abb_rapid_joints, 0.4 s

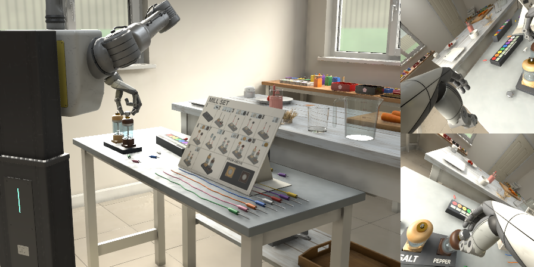R joints 109 22 -103 105 -96 89 -27, 479 -2 172, 0 1 -100, 65 -76 -1, 31, tips 15 27 134, 26 74 135, 7 74 135, -11 44 71. L joints 66 62 -58 96 96 -58 -14, 702 235 221, -3 -2 -100, -53 85 0, 61, tips 12 -12 134, 25 -89 135, 7 -89 135, -11 -44 71. Torso joints 724. Base. Camera -1281 -1116 529, 89 39 -22, 40 -92 0
T_ROB_R: MoveAbsJ [108.5,21.8,-103.2,105.5,-96.3,89.2,-27.1], vmax, fine, tool0;
T_ROB_R: g_MoveTo 30.7;
T_ROB_R: Set_thumb [14.8,27.4,134.0];
T_ROB_R: Set_index [25.6,74.3,135.2];
T_ROB_R: Set_middle [6.6,74.3,134.9];
T_ROB_R: Set_ring [-10.7,43.9,70.9];
T_ROB_L: MoveAbsJ [65.7,62.4,-57.6,96.3,96.1,-57.7,-13.6], vmax, fine, tool0;
T_ROB_L: g_MoveTo 60.7;
T_ROB_L: Set_thumb [12.3,-12.3,134.1];
T_ROB_L: Set_index [25.3,-89.3,135.1];
T_ROB_L: Set_middle [6.9,-89.3,135.3];
T_ROB_L: Set_ring [-10.7,-43.6,71.1];
Set_torso [724.2];
Set_base [0.0,0.0,0.0];

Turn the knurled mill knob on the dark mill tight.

T_ROB_R: MoveAbsJ [110.4,27.0,-104.4,116.7,-111.9,78.6,-45.1], vmax, fine, tool0;
T_ROB_R: g_MoveTo 30.4;
T_ROB_R: Set_thumb [15.2,26.6,134.7];
T_ROB_R: Set_middle [6.6,73.5,134.9];
T_ROB_R: Set_ring [-10.7,43.9,70.3];
T_ROB_L: MoveAbsJ [65.7,62.4,-57.6,96.2,96.2,-57.7,-13.7], vmax, fine, tool0;
T_ROB_L: Set_thumb [12.1,-12.5,134.1];
T_ROB_L: Set_middle [6.9,-89.2,135.4];
T_ROB_L: Set_ring [-10.7,-43.5,71.2];
Set_base [0.0,0.1,0.0];
